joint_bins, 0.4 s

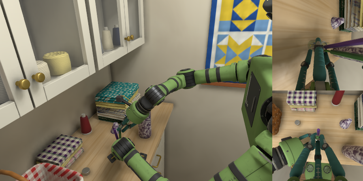R joints 74 12 -80 92 -145 84 42, 594 29 159, 66 6 -75, 45 -83 33, 14. L joints 37 22 -37 80 -119 57 -122, 606 43 46, 42 -62 -66, 36 -55 75, 40. Torso joints 827. Camera 264 637 645, 35 -84 -41, -93 -36 -6

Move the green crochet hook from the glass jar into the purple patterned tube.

135 129 133 132 135 135 125 16 129 129 128 132 127 130 131 73 128
